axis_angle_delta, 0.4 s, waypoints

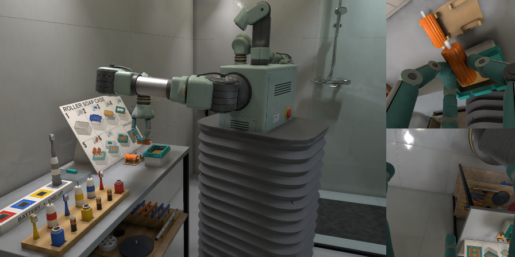R 289 -349 273, 0 0 -100, 0 100 0, 142, tips 0 -82 147, 71 41 147, -71 41 147. L 476 152 107, -6 16 -99, 37 -91 -17, 14, tips 0 32 146, 7 -4 146, -5 -4 147. Base. Camera -430 970 475, 59 -77 -26, -79 -61 0

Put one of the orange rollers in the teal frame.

right position: 0.0 0.0 0.0; rotation: -0.92 -0.39 0.06 0.1
left position: -6.8 0.1 -0.2; rotation: -0.06 0.28 0.96 1.9; gripper: 0.0; thumb: 0.0 -0.9 -0.3; index: -1.0 0.5 -0.6; middle: 1.1 0.7 -0.6
base: 0.0 0.0 0.0
